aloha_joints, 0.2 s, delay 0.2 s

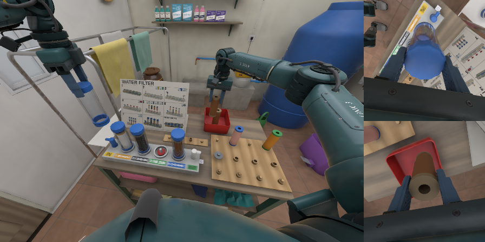R joints 95 36 -96 55 -85 89 -131, 604 -312 221, 1 0 -100, 49 87 1, 40. L joints 116 33 -100 70 -71 101 128, 541 217 378, 0 0 -100, 100 1 0, 57. Torso joints 470. Base. Head -13 42. Camera 111 -18 565, 72 -17 -67, -22 -98 0
[2.018, 0.571, -1.739, 1.219, -1.241, 1.770, 2.235, 0.52, 1.665, 0.622, -1.683, 0.966, -1.477, 1.559, -2.288, 0.36, 0.470, 0.000, 0.000, 0.000, -0.224, 0.733]

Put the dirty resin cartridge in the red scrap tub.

[2.019, 0.571, -1.739, 1.220, -1.241, 1.770, 2.235, 0.43, 1.528, 0.614, -1.698, 0.954, -1.512, 1.419, -2.290, 0.27, 0.470, 0.000, 0.000, 0.000, -0.224, 0.733]
